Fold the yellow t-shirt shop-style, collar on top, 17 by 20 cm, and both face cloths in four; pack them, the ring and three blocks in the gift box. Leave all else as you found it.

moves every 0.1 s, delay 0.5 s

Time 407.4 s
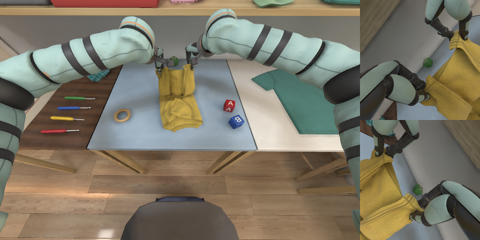C557 R511575361500599517451485586000t513531605i518543606m505543606e585538291 L480575354500599517489517402000t512468605i519458605m503459606e411542289 E500540

hold
hold
hold
R501500495 L501500495
R502503491 L502503491
R503506486 L502506487
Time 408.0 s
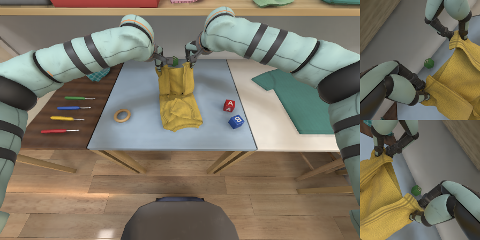C557 R511575363500598517451485586000t513531605i518543606m505543606e583539292 L480575356500598517489517402000t512468605i519458605m503459606e411543289 E500540

R503508483 L503508484
R504510481500499499500 L504509481
R504511480 L504511480
R504512479e509503496 L504512480
R504513480 L504512480
R503513480 L504513480
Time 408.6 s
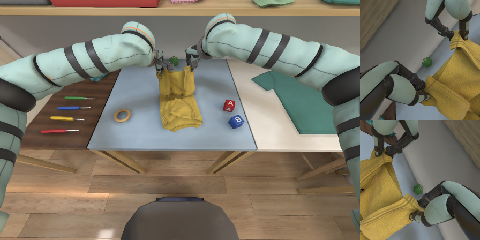C557 R511578358500598518451484586000t513531605i518543606m505543606e587540291 L481578351500598518489518402000t512468605i519458605m503459606e410544289 E500540

R504514481 L503514481
R504514481 L503514481
R503514482 L504514481
R503514482 L504515482
R503514481 L503515482499501500500
